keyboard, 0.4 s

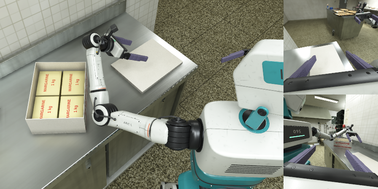R 485 897 820, -92 7 -40, -39 14 91, 128. L 60 942 943, 74 54 40, 54 -12 -83, 128. Camera 2042, 7 81 59, 100 -9 0

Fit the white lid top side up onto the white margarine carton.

L> d34 f81 w39 k2 q2 j6
